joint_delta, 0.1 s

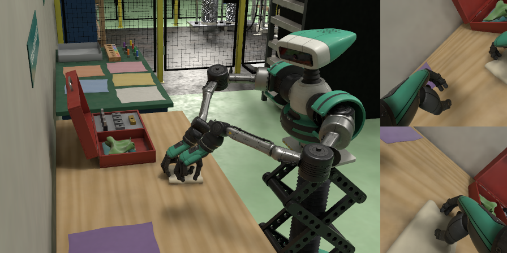R joints 98 32 -108 98 -131 64 -95, 569 -77 21, -2 0 -100, 100 -8 -2, 44, tips 15 18 124, 24 76 126, 6 76 125, -10 40 66, -21 39 59. L joints 87 50 -78 104 59 -68 46, 577 149 129, -1 -1 -100, -98 19 0, 28, tips 15 -25 125, 24 -68 126, 6 -68 125, -10 -40 66, -21 -39 60. Torso joints 234. Base. Camera 955 1486 951, -25 -88 -41, -96 26 2

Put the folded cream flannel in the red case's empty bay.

R498499499498498498500501t500500500i500500500m500500500r500500500l500500499 L500500500500500500500501t500500500i500500500m500500500r500501500l500500500
